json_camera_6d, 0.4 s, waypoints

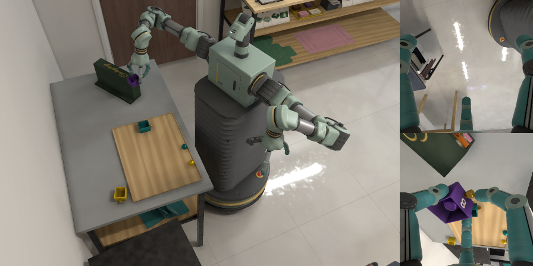R -318 -296 1852, -16 72 68, 93 34 -13, 46, tips 0 -37 146, 20 11 144, -28 17 147. L 270 90 1404, -1 62 79, -67 -59 45, 142, tips 0 82 147, 71 -41 147, -71 -41 147. Base. Camera 1467, 1 -62 -79
{"right": {"position": [-0.318, -0.296, 1.852], "rotation": [0.323, -0.613, 0.721, 0.933, 0.335, -0.133], "gripper": 0.046, "thumb": [0.000, -0.037, 0.146], "index": [0.020, 0.011, 0.144], "middle": [-0.028, 0.017, 0.147]}, "left": {"position": [0.270, 0.090, 1.404], "rotation": [-0.745, 0.521, -0.417, -0.667, -0.591, 0.454], "gripper": 0.142, "thumb": [0.000, 0.082, 0.147], "index": [0.071, -0.041, 0.147], "middle": [-0.071, -0.041, 0.147]}, "base": [0.000, 0.000, 0.000]}

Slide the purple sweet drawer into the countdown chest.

{"right": {"position": [-0.359, -0.394, 1.924], "rotation": [0.236, -0.629, 0.740, 0.959, 0.273, -0.074], "gripper": 0.030, "thumb": [0.000, -0.030, 0.144], "index": [0.019, 0.011, 0.144], "middle": [-0.022, 0.007, 0.144]}, "left": {"position": [0.270, 0.090, 1.404], "rotation": [-0.745, 0.521, -0.416, -0.667, -0.591, 0.454], "gripper": 0.142, "thumb": [0.000, 0.082, 0.147], "index": [0.071, -0.041, 0.147], "middle": [-0.071, -0.041, 0.147]}, "base": [0.000, 0.000, 0.000]}
